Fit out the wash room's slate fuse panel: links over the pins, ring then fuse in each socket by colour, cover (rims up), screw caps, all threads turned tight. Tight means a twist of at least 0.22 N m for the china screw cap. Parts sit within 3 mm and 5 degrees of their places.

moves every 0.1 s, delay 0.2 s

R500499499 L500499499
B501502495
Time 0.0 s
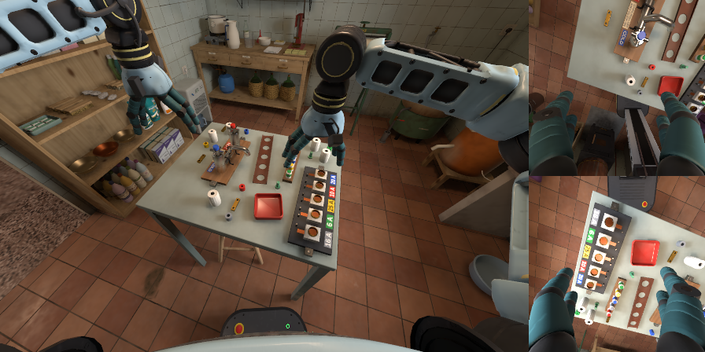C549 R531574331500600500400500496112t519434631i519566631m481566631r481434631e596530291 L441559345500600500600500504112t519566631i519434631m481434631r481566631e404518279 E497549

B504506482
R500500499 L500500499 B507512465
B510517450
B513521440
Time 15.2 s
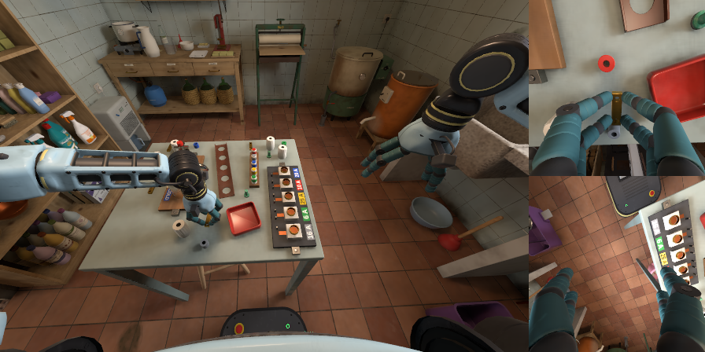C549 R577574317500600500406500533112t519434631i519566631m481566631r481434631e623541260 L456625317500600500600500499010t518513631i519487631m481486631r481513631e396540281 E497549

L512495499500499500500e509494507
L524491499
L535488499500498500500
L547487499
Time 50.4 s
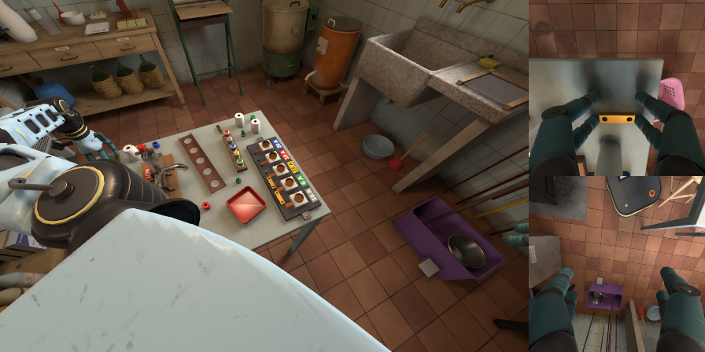C557 R615571255500600500446500584112t519434631i519566631m481566631r481434631e617539182 L353631353500600500460500592044t519532631i519471631m481468631r481533631e390552290 E535557

L494500489
L497500494
hold
L499500498
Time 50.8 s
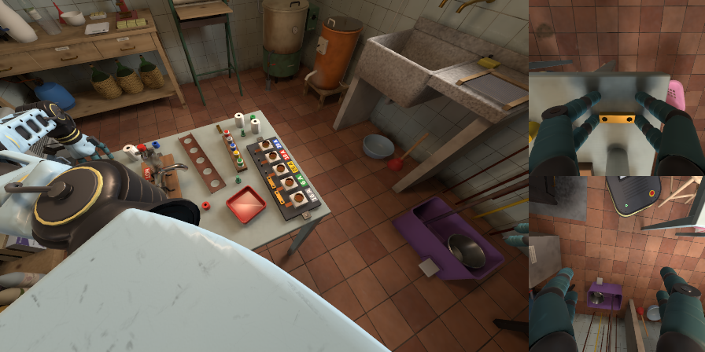C557 R615571255500600500446500584112t519434631i519566631m481566631r481434631e617539182 L350631349500600500460500592044t519532631i519471631m481468631r481533631e389553287 E535557

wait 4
Lt500501500i500498500m500502500r500498500
Lt500504500i500494500m500498500r500502500
Lt500506500i500491500m500495500r500505500
Lt500506500m500494500
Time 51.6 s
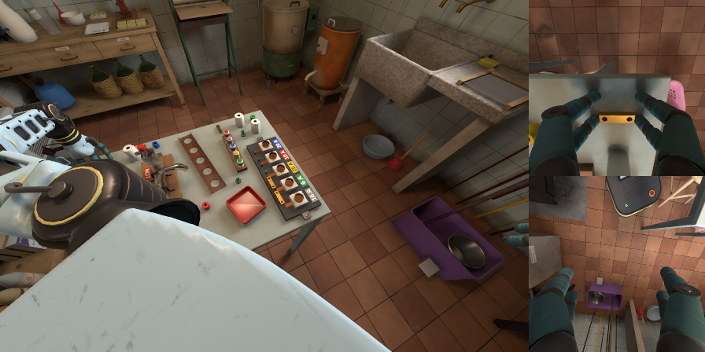C557 R615571255500600500446500584112t519434631i519566631m481566631r481434631e617539182 L350631349500600500460500592046t519532631i519470631m481468631r481534631e389553287 E535557

Lt500505500m500494500
hold
hold
L500499499500501500500t500502500m500499500
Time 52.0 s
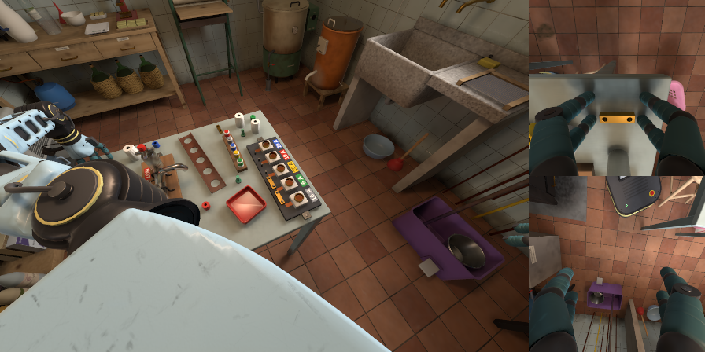C557 R615571255500600500446500584112t519434631i519566631m481566631r481434631e617539182 L350631349500600500460500592060t519539631i519463631m481461631r481537631e389553287 E535557

L501496499500506500500t500501500m500501500
L502492500500513500500
L503484500500525500500t500499500
L504477500500537500500t500498500
L505472501500550500500e498493492
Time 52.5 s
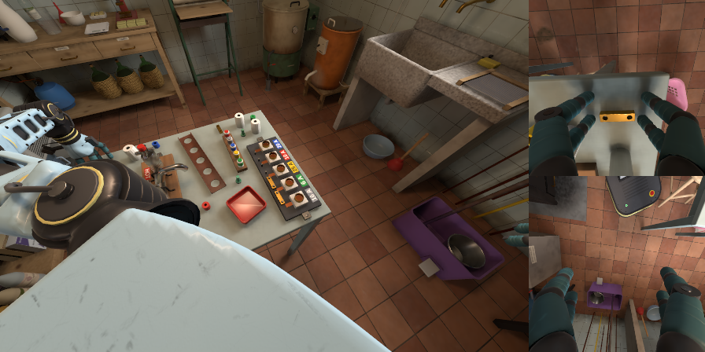C557 R615571255500600500446500584112t519434631i519566631m481566631r481434631e618539182 L350629349500600500469500595061t519539631i519463631m481462631r481538631e389552286 E535557

L506472501500558500500t500499500e498494492
L506478502500562499500e499496496
L506487502500562499500e500499497
L506498502500558500500e500502499
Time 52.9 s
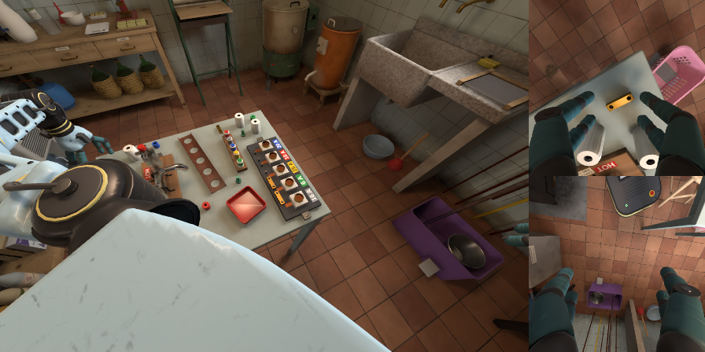C557 R615571255500600500446500584112t519434631i519566631m481566631r481434631e617539182 L352620349500600500529500596059t519538631i519463631m481462631r481538631e388550284 E535557

L505505501500551500500e500503500
L504510500500539500500
L503510500500527500500
L501506500500514500500
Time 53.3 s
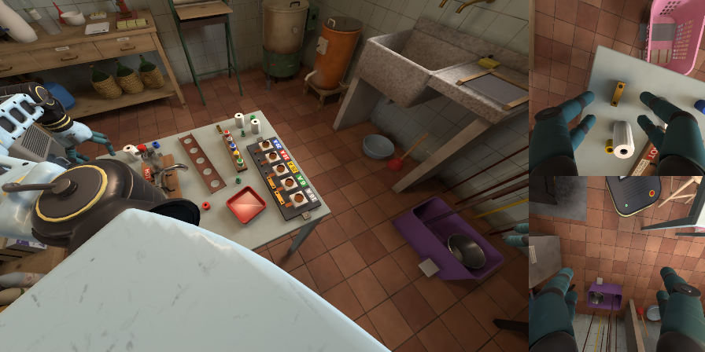C557 R615571255500600500446500584112t519434631i519566631m481566631r481434631e617539182 L354620350500600500586500552059t519538631i519463631m481462631r481538631e388550283 E535557

L500502500500506500500
L500500499
hold
hold
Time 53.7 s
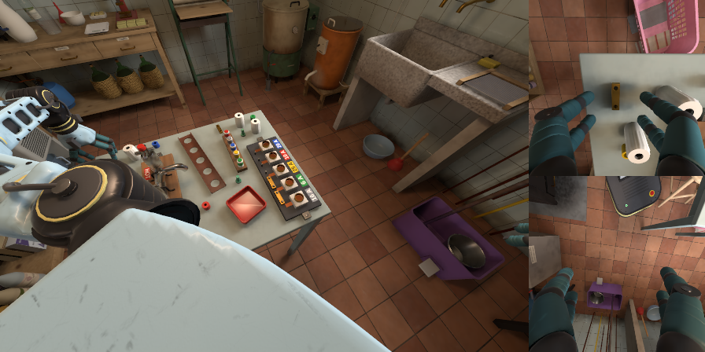C557 R615571255500600500446500584112t519434631i519566631m481566631r481434631e617539182 L354622351500600500592500540059t519538631i519463631m481462631r481538631e388550284 E535557

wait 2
L500503498t500488500i500512500m500512500r500488500
L500506498
L499512498t500488500i500512500m500512500r500488500
L499515498t500490500i500511500m500512500r500489500
